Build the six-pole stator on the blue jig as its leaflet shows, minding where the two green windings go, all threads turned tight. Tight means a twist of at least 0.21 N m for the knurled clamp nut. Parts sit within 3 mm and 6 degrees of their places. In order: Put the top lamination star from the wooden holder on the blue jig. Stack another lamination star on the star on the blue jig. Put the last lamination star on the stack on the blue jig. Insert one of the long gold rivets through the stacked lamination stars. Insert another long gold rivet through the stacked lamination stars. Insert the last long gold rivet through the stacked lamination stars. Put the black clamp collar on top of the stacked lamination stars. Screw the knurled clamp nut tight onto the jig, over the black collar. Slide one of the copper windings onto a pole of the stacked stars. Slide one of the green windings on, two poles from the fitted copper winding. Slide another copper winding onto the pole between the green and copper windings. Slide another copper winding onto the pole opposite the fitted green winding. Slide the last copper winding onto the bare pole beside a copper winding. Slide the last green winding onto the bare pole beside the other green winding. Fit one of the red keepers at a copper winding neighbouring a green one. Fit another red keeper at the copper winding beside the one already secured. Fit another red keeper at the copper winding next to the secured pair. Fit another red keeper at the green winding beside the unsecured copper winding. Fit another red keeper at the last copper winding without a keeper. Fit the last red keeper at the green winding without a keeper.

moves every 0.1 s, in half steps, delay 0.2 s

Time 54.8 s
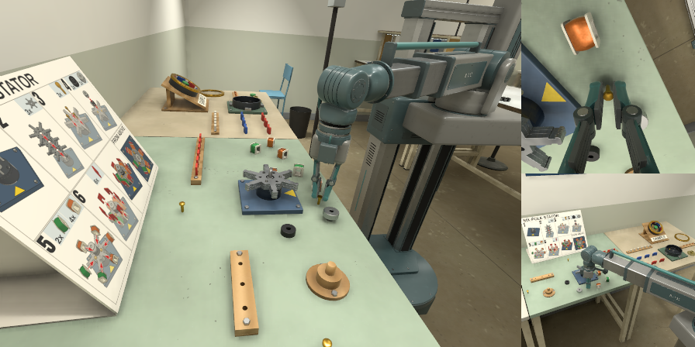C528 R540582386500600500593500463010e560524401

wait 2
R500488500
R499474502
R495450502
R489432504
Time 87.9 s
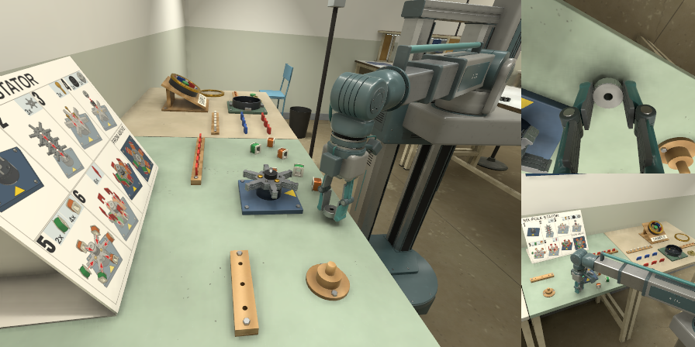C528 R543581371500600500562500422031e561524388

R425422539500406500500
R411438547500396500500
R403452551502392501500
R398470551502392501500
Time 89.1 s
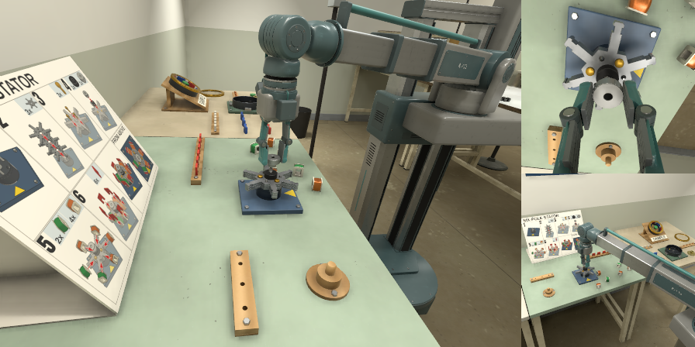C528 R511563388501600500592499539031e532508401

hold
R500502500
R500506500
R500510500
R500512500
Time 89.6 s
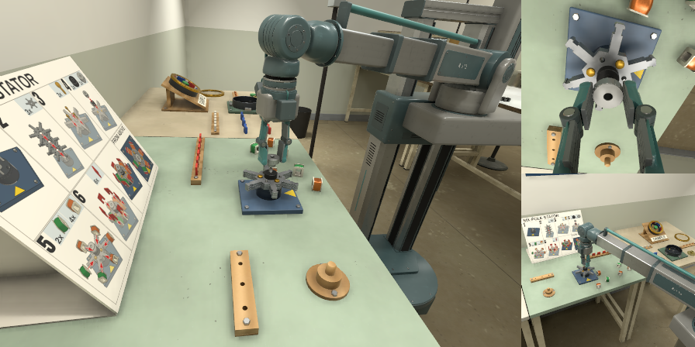C528 R511563388501600500592500539031e532508401

R500514500
R500514500
R500512500
hold
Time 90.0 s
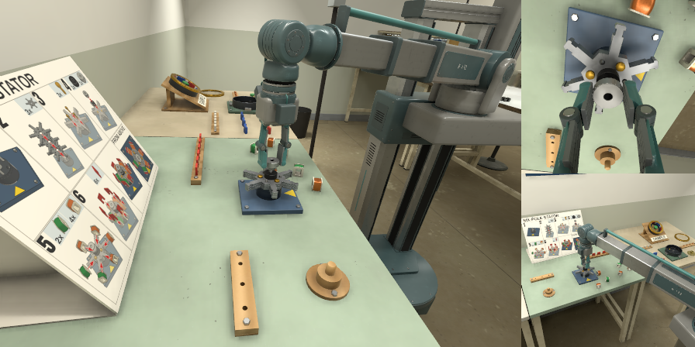C528 R511565388501600500592500539031e532509401

R500500500
hold
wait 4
R500500500500544500500
R500500500500588500500
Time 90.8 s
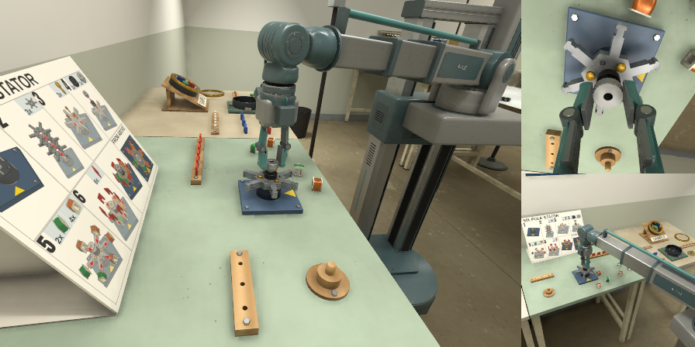C528 R511565388500600500592500539031e532510401

R500500500500620500500
R500500500500630500500
R500500500500632500500
R500500500500634500500
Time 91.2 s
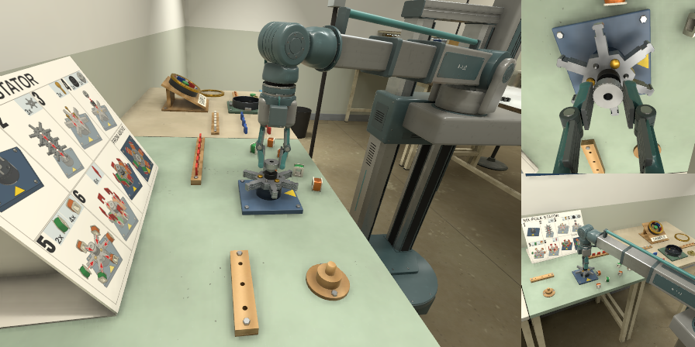C528 R511565388500600500600500491031e532510401

R500500500500634500500
R500500500500634500500
R500500500500634500500
R500500500500634500500
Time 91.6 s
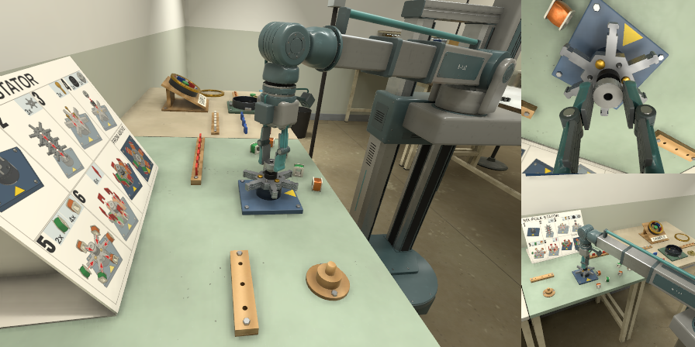C528 R511566388500600500563500423031e532510402

R500500500500634500500
R500500500500634500500
R500500500500634500500
R500500500500634500500
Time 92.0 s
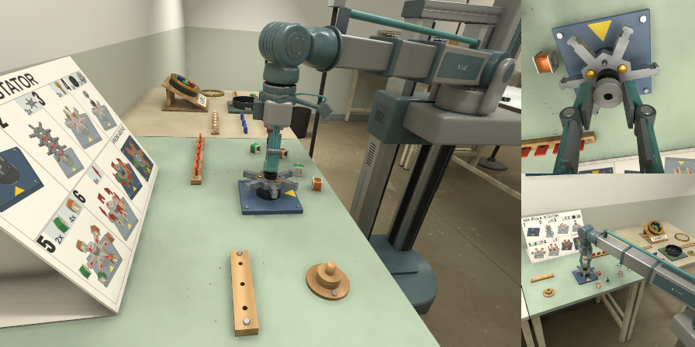C528 R511566388500600500490500401031e532510401

R500500500500634500500
R500500500500634500500
R500500500500634500500
R500500500498634499500
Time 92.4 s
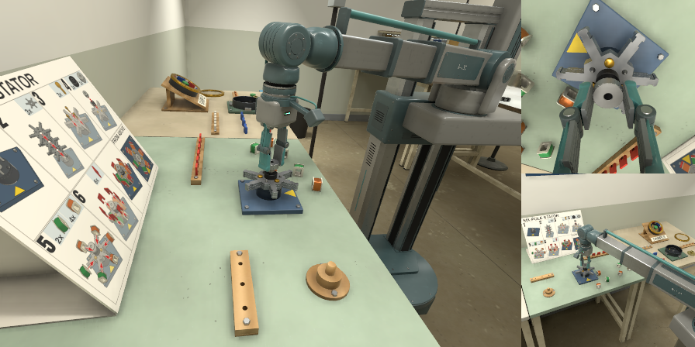C528 R511566388500600500422500437031e532510401

R500500500498634499500
R500500500500628500500
R500500500500604500500
R500500500500576500500
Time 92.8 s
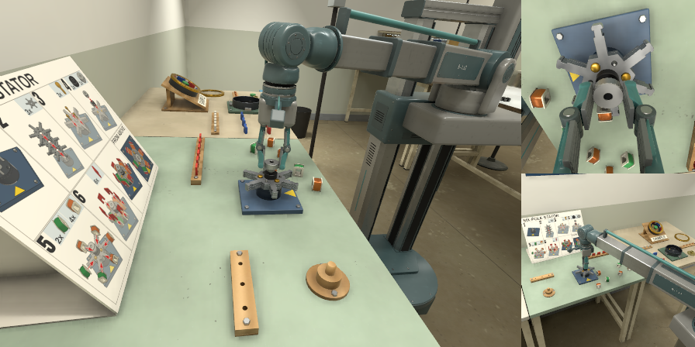C528 R511566388500600500401500511031e532510401

R500500500500556500500
R500500500500548500500
R500500500500546500500
R500500500500542500500
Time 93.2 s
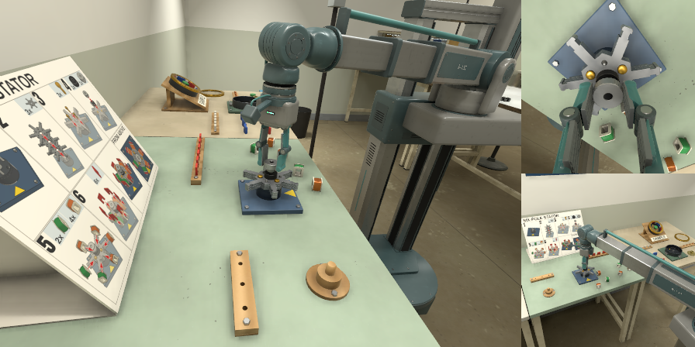C528 R511566388500600500416500555031e532510401

R500500500500530500500
hold
hold
hold
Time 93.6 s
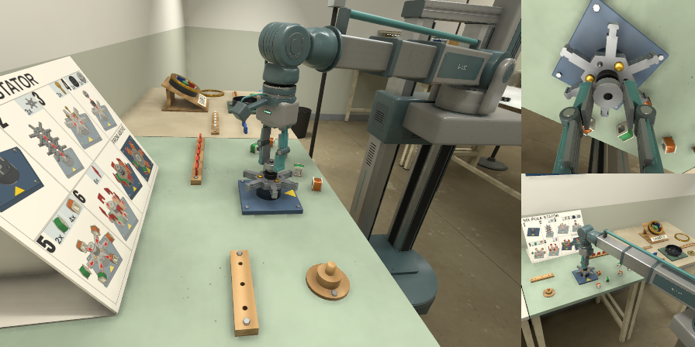C528 R511566388500600500430500572031e532510401

hold
R500500500500500500510
R500500500500500500508
hold
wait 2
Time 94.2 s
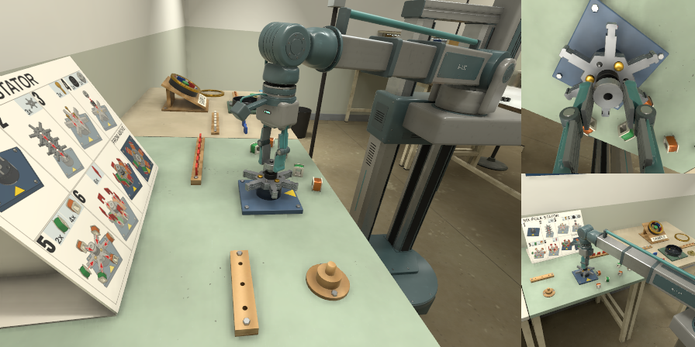C528 R511566388500600500431500573033e532510401

hold
R500500500500478500500
R500500500500436500500
R500500500500398500500
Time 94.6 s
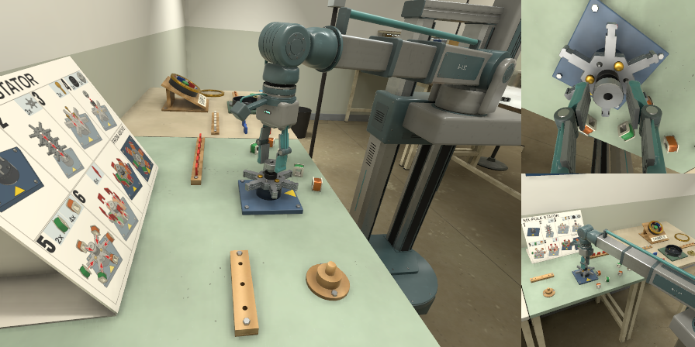C528 R511566388500600500431500572039e532510401

R500500500500376500500
R500500500500370500500
R500500500500368500500
R500500500500368500500
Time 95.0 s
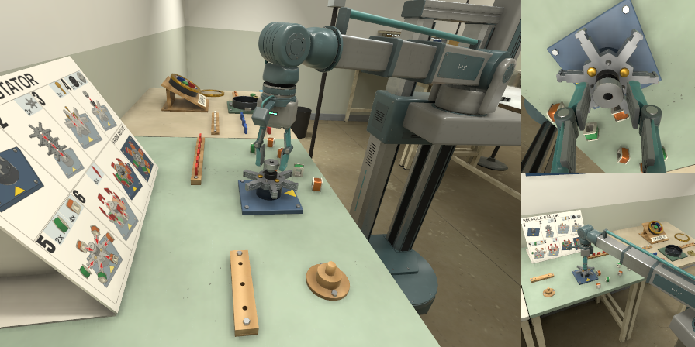C528 R511566388500600500403500523039e532510401

R500500500500366500500
R500500500500366500500
R500500500500368500500
R500500500500368500500
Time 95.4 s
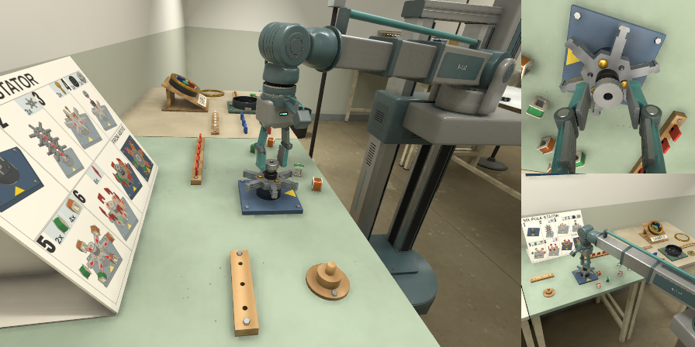C528 R511566388500600500415500447039e532510401

R500500500500368500500
R500500500500366500500
R500500500500366500500
R500500500500368500500
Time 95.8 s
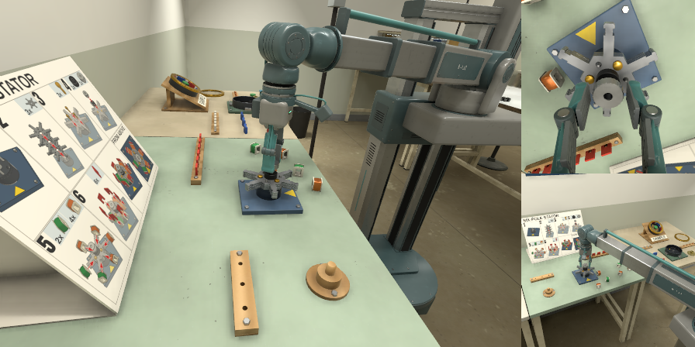C528 R511566388500600500477500403039e532510402

R500500500502368501500
R500500500502368501500
R500500500500368500500
R500500500500368500500
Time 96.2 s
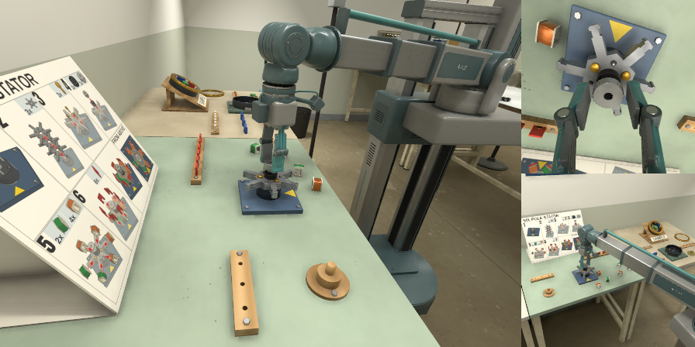C528 R511566388500600500553500415039e532510401

R500500500500366500500
R500500500500366500500
R500500500500366500500
R500500500500368500500
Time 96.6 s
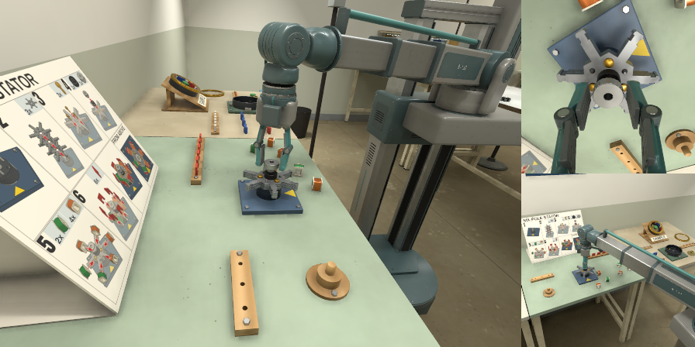C528 R511566388500600500597500477039e532510401

R500500500500368500500
R500500500500368500500
R500500500500368500500
R500500500500368500500
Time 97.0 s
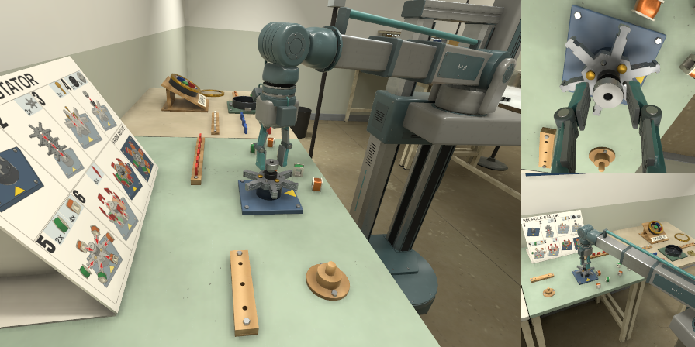C528 R511566388500600500585500553039e532510401

R500500500500368500500
R500500500500390500500
R500500500500432500500
hold
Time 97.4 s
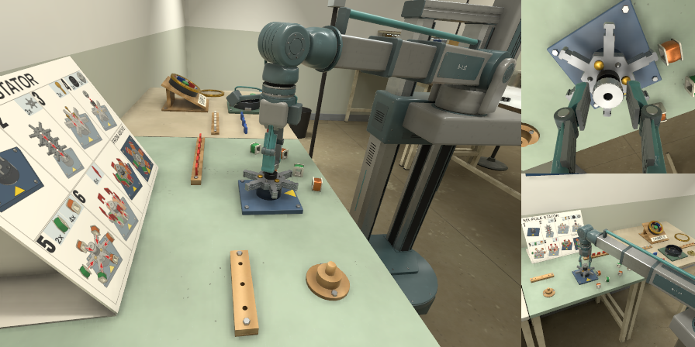C528 R511566388500600500524500597039e532510401

hold
R500500500500498500461
hold
hold
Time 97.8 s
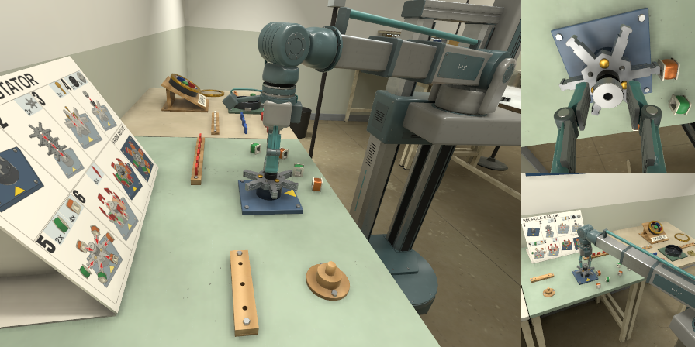C528 R511566388500600500503500600039e532510401

hold
hold
hold
hold
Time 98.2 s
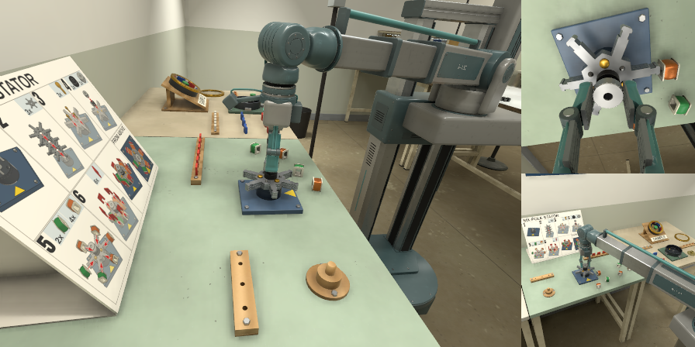C528 R511566388500600500503500600031e532510401

hold
R500500500500544500500
R500500500500588500500
R500500500500620500500
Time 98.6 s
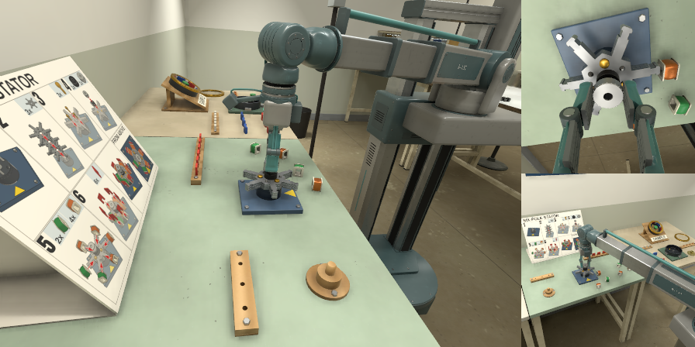C528 R511566388500600500504500600031e532510401

R500500500500628500500
R500500500500632500500
R500500500500632500500
R500500500500632500500
